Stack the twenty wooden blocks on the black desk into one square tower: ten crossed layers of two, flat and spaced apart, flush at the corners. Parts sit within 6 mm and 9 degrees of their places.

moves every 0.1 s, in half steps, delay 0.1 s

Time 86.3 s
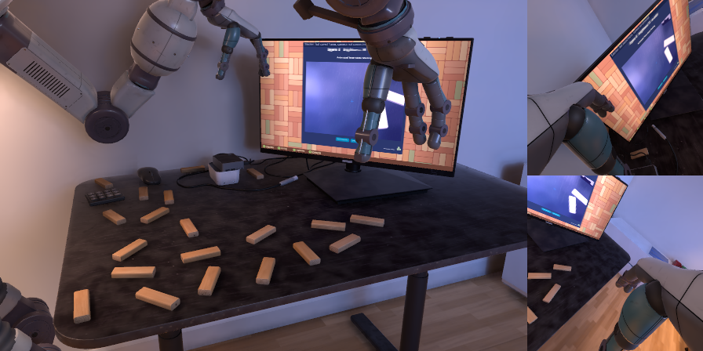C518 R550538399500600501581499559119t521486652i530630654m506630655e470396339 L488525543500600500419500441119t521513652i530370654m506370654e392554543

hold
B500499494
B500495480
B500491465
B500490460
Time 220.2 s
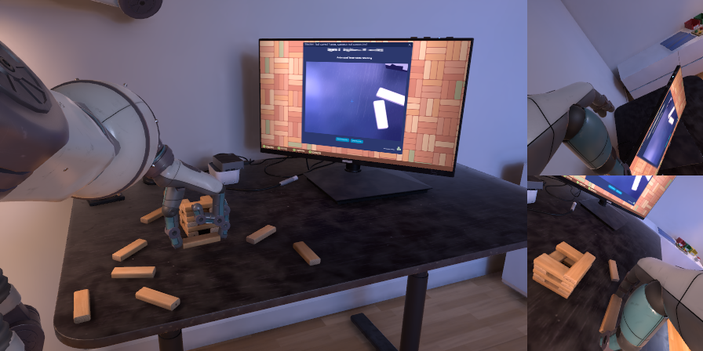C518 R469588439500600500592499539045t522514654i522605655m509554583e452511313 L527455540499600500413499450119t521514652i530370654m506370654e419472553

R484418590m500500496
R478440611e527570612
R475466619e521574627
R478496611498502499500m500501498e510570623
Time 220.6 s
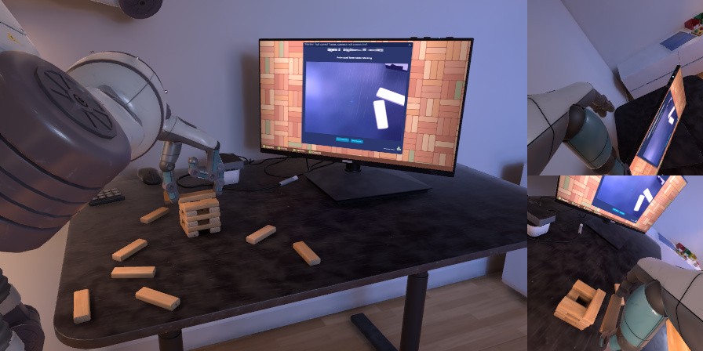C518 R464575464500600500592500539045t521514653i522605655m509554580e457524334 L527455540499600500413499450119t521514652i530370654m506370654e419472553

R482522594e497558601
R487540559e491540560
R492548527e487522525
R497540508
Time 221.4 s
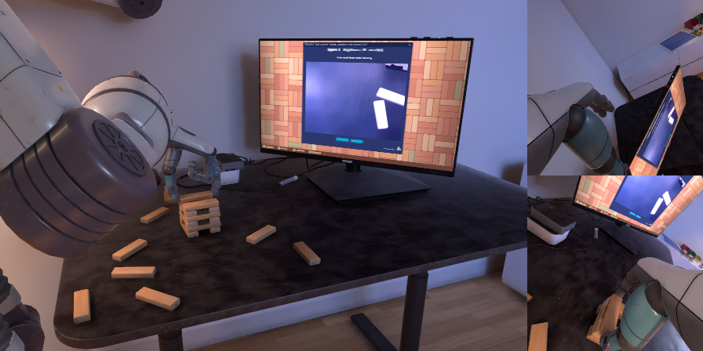C518 R462585475500600500592500538046t521514653i522605655m509555578e454534349 L527455540499600500413499450119t521514652i530370654m506370654e419472553

hold
R501502498t501507500i500492500
R501500498t500502500i500497500
Rt500499500i500501500
R500502500
Rt500499500i500501500
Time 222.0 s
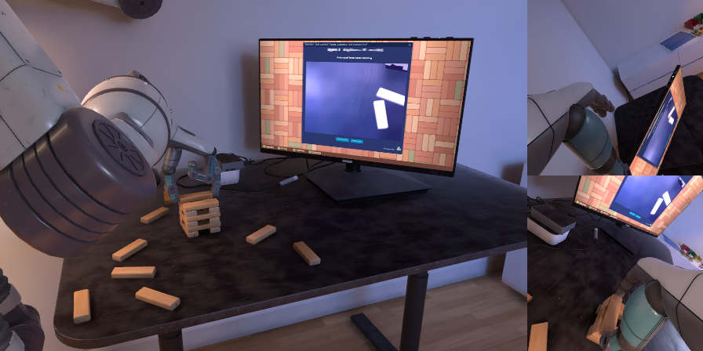C518 R462585475500600500592500538048t521513653i521606655m509555578e454534349 L527455540499600500413499450119t521514652i530370654m506370654e419472553

Rt500499500i500501500
R500496500t500497500i500503500
R500492500t500492500i500507500m500499504
R500484500t500489500i500509500m500499507
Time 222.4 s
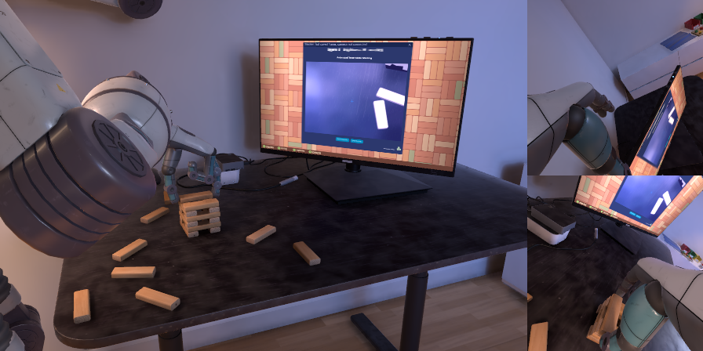C518 R462585475500600500592500538051t521511653i521608655m509555578e454534349 L527455540499600500413499450119t521514652i530370654m506370654e419472553

R498476499500498500500t500490500i500508500m500501509
R488478504500490500500i500504500m500500508
R472486511500480500500i500501500m500500507
R451504518499468502500m500499505e511492500
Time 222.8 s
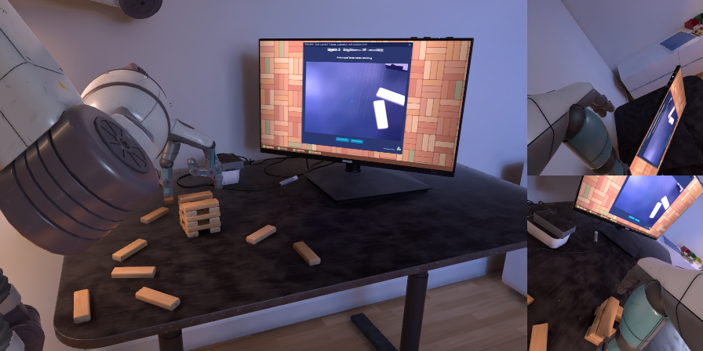C518 R460580476501600500590500543066t521500653i521617655m509555589e456533349 L527455540499600500413499450119t521514652i530370654m506370654e419472553

R435522525499456502500e511492498
R428536529501448503500e509494499
R427544531501446503500e508496503
R433548526501452503500e504498506
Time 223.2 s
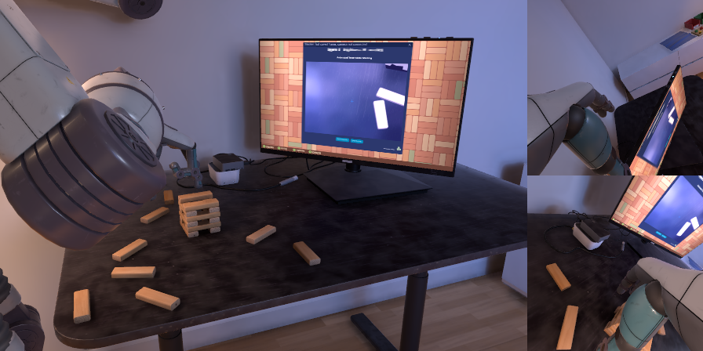C518 R446585481500600499572500570066t521499653i521617655m509554592e458532350 L527455540499600500413499450119t521514652i530370654m506370654e419472553

R442548523501458503500e504498508
R460540515501472503500e500500504
R480530508502484501500e499502502
R492516504
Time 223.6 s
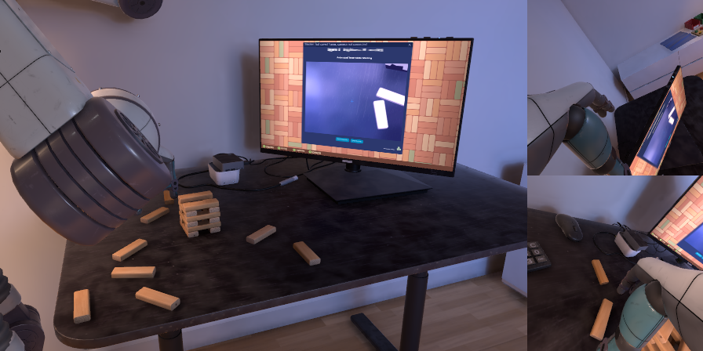C518 R436594485500600499551501586066t521499653i521617655m509554592e458532351 L527455540499600500413499450119t521514652i530370654m506370654e419472553

hold
R500500500
hold
hold
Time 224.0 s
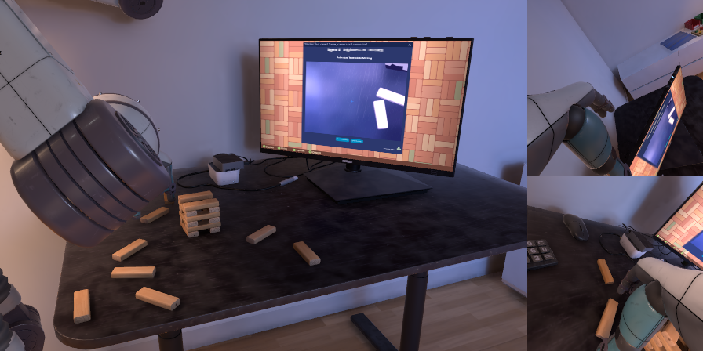C518 R435596486500600500550500587066t521499653i521617655m509554592e458532351 L527455540500600500413499450119t521514652i530370654m506370654e419472553

hold
R500508500t500504500i500497500
R501516498t500505500i500495500
R499518497t500505500
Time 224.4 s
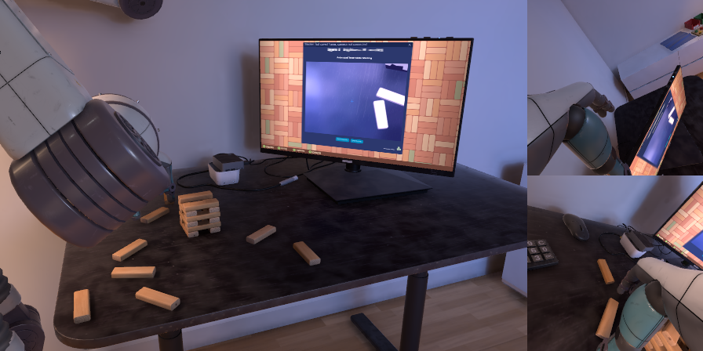C518 R435597486500600500550500587062t521502653i521614655m509554592e457533351 L527455540499600500413499450119t521514652i530370654m506370654e419472553

R498514499t500505500i500495500
R500512500t500505500i500495500
R500508500t500505500i500495500
R500504500t500505500i500495500
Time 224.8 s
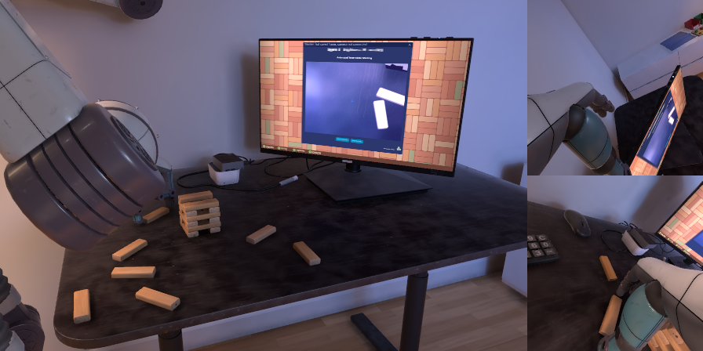C518 R435600485500600500550500587054t521507653i521609655m509554592e456533351 L527455540499600500413499450119t521514652i530370654m506370654e419472553

Rt500505500i500495500
Rt500504500i500495500
Rt500504500i500495500
Rt500502500i500498500
R500498500t501505500i501495500m500500498
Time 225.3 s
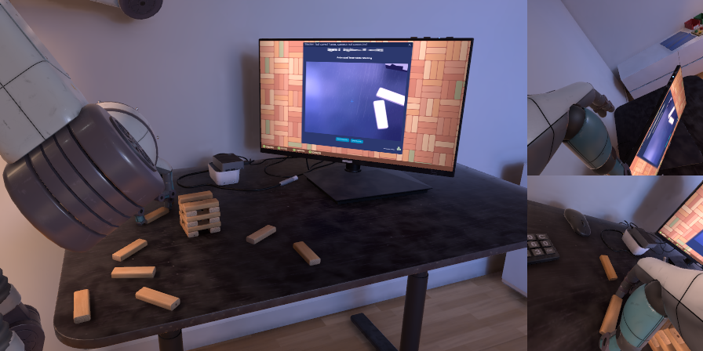C518 R435600485500600500550500587047t521512653i521604655m509554592e456533351 L527455540499600500413499450119t521514652i530370654m506370654e419472553

Rt501509500i501491500m500499496
R500500500
R500498500t500511500i501490500m500500496
R500486500m500500496
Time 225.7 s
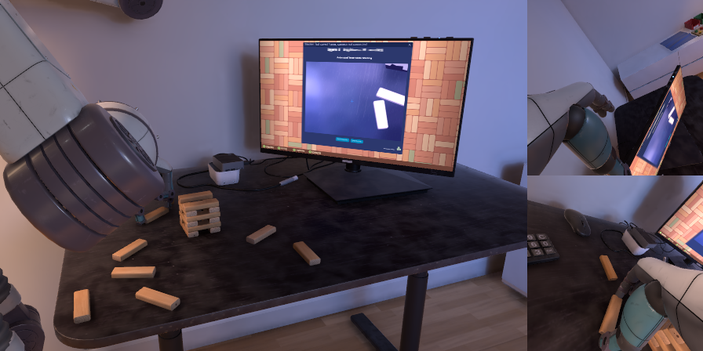C518 R435600485500600500550500587046t522513653i522603655m509553588e456533351 L527455540499600500413499450119t521514652i530370654m506370654e419472553

R501466498m500500496
R510438495499494502500m500500496e531470497
R522414493499484502500e553446490
R546408485500466500500m500500496e571414475
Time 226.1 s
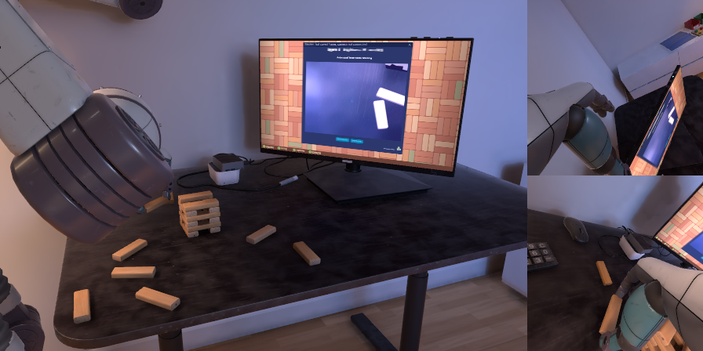C518 R437587485500600500545500589045t521513653i522604655m509554583e462527350 L527455540500600500413499450119t521514652i530370654m506370654e419472553

R564422477499452502500e580390461
R577444471499442502500e577376458
R581462472499440504500m500501498
R580478474500442504500
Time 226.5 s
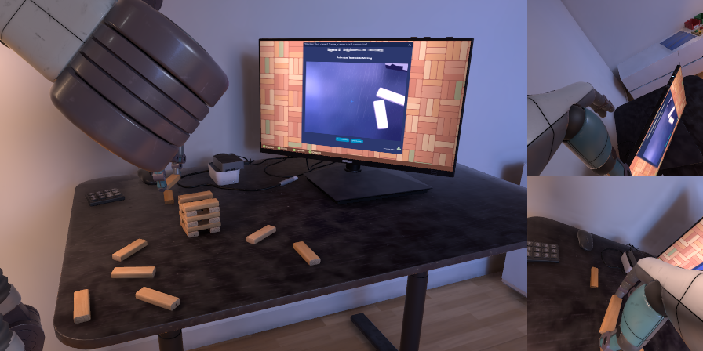C518 R452575479501600499508501600045t521513653i522604655m509554580e477504342 L527455540499600500413499450119t521514652i530370654m506370654e419472553

R575492475500444504500
R568504476500450504500
R563510480501456503500
R549522484501466503500
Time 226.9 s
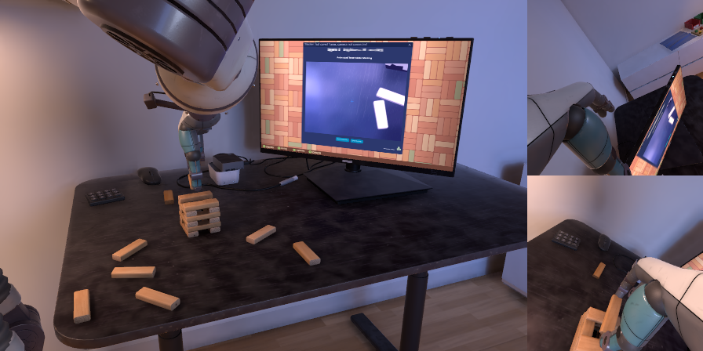C518 R466575474501600500471500596046t521513653i522604655m509555579e484489340 L527455540499600500413499450119t521514652i530370654m506370654e419472553

R534530489499478502500
R517532495499488502500
R506524500
R500512500
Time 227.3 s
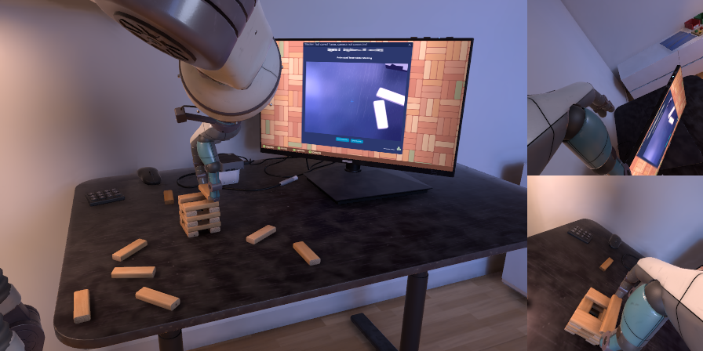C518 R471581473500600500461499592046t521513653i522604655m509555579e485489342 L527455540499600500413499450119t521514652i530370654m506370654e419472553

R500504500
hold
hold
Rt501508500i501491500m500501500
R500500500t500503500i500496500
